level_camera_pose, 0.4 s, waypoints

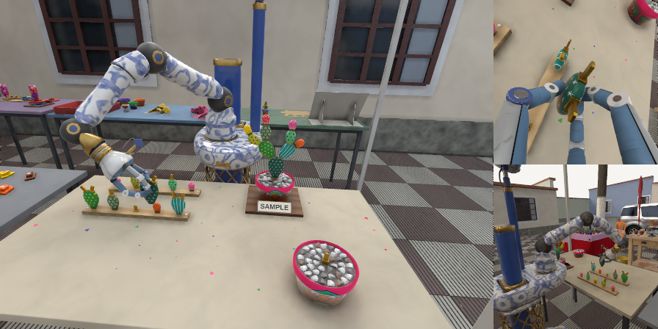R -294 385 641, 71 70 -7, -10 0 -100, 12, tips 0 -24 147, 7 6 143, -6 6 143. Base. Camera 506, 1 41 91, 100 -2 0
R427596410571570493490500400012t500500500i500500500m500500500 B500500500

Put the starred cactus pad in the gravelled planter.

R460591394570571490486500401008t500530483i494479490m507479490
